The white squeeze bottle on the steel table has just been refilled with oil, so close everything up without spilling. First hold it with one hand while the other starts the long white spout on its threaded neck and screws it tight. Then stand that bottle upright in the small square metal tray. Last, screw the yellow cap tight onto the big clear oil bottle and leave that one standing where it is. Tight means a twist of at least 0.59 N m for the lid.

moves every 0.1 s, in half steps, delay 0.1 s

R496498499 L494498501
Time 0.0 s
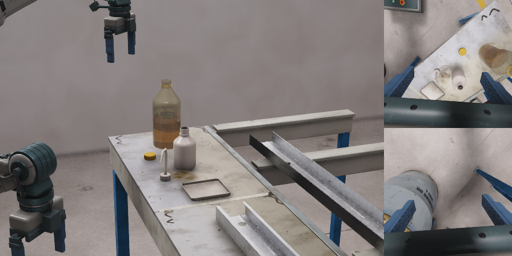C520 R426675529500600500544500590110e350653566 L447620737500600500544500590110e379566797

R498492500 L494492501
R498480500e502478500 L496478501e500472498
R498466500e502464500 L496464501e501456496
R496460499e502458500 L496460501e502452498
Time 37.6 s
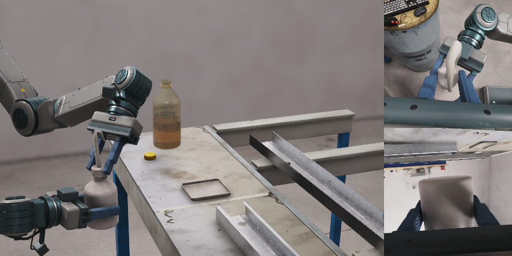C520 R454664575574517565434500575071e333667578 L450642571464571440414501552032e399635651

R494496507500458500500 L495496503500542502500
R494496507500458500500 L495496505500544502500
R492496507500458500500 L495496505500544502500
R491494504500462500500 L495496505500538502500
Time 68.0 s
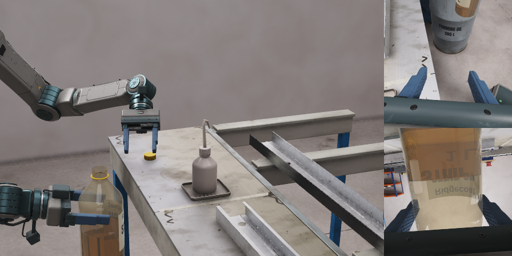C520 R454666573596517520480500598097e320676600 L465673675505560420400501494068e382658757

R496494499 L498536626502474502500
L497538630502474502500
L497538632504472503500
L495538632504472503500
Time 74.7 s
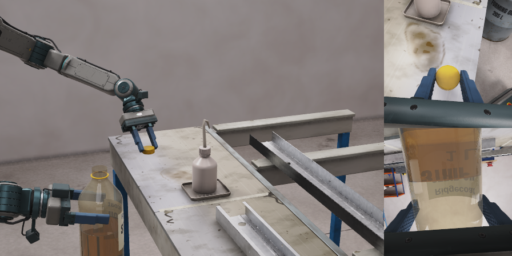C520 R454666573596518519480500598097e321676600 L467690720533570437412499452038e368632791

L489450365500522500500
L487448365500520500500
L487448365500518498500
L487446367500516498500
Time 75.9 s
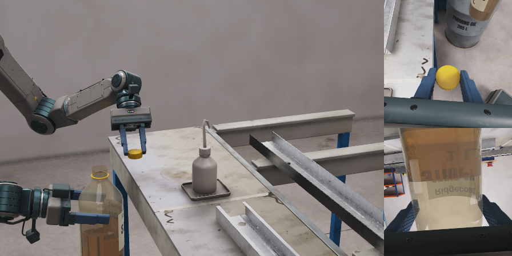C520 R454666573596518519480500598097e320676600 L462665652514570430402500480038e384668730

L478442371500512500500
L476440370500512500500
L476440370500512500500
L476438372500512500500
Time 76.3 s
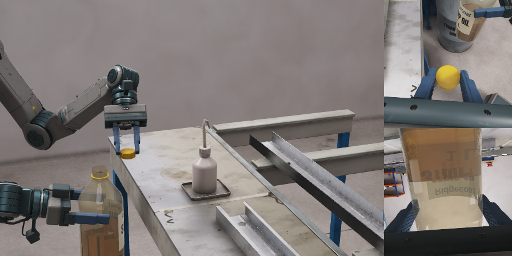C520 R454666573596518519480500598097e320676600 L459655629509570429401500487038e388668703

L476438372500512500500
L473438374500510500500
L473438374500510498500
L471438375500510498500
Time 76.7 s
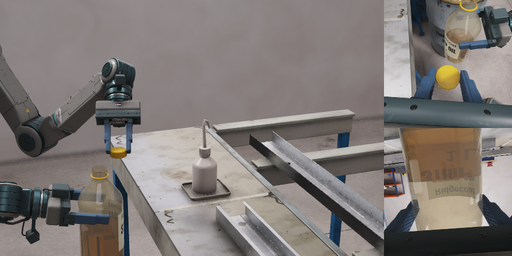C520 R454666573596518519480500598097e320676600 L456646607504570429400499494038e389662678

L472438380500510498500
L472442388500510500500
L476452411500508500500
L480464439500506500500
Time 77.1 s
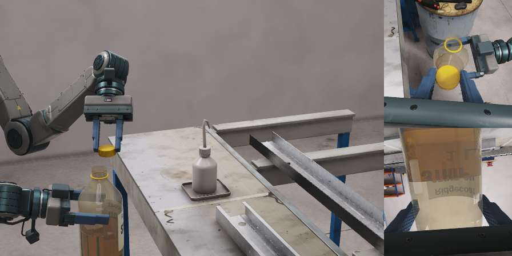C520 R454666573596518519480500598097e320676600 L452636588500571429400500500038e388653659

L488478469
hold
hold
hold
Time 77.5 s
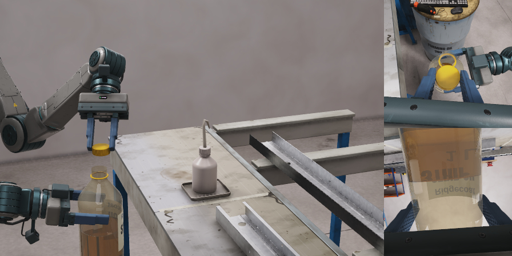C520 R454666573596518520480500598097e320676600 L450634583499571429400500501038e387650656

hold
hold
hold
hold
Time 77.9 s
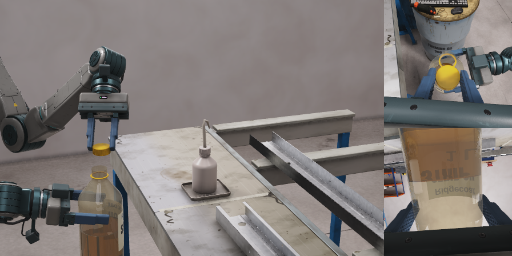C520 R454666573596518519480500598097e320676600 L451634583499571429400500501038e387650656

L497498505
hold
hold
hold
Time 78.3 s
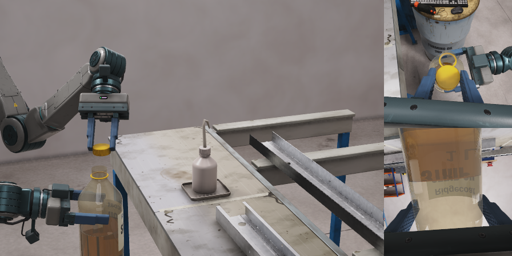C520 R454666573596518520480500598097e320676600 L451634584499571429400500501038e388651656

hold
L496496491
L494496478
L494498460
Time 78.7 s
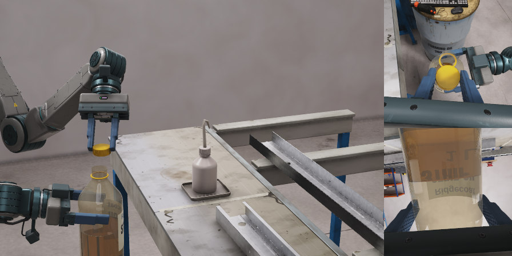C520 R454666573596518520480500598097e320676600 L451634583499571429400500501038e387651656

L496500450
L495502446
L496504452
L496506469
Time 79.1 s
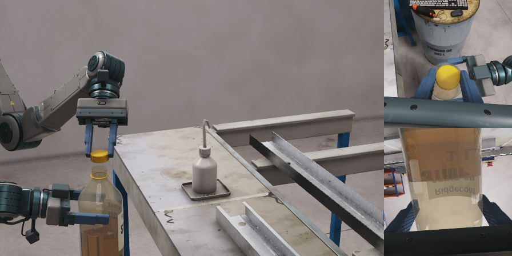C520 R454666573596518519480500598097e320676600 L451635574499571430400499501038e386648651

L497508485
hold
hold
hold
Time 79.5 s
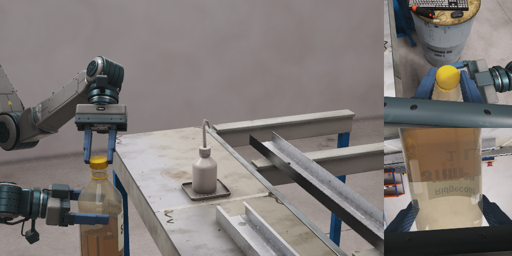C520 R454666573596518520480500598097e320676600 L451637571499571429400500501038e385647649

hold
hold
L495498503
L495502503
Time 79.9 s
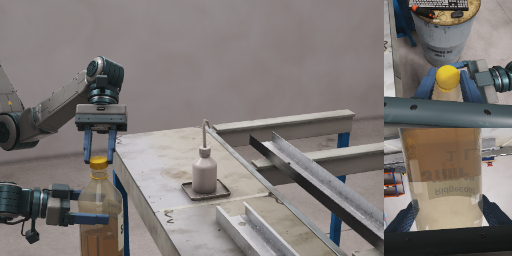C520 R454666573596518520480500598097e320676600 L451637571499571429400500501038e385647649

L495508503
L497514504
L497516504
L497516504
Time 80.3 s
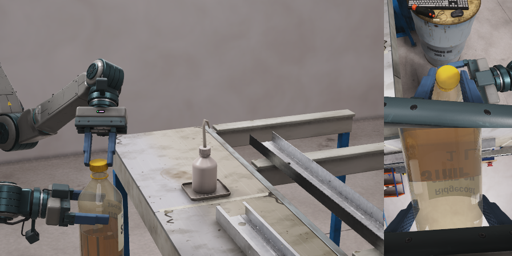C520 R454666573596518520480500598097e320676600 L450639571499571429400500501038e385647649

L496508501
hold
hold
hold
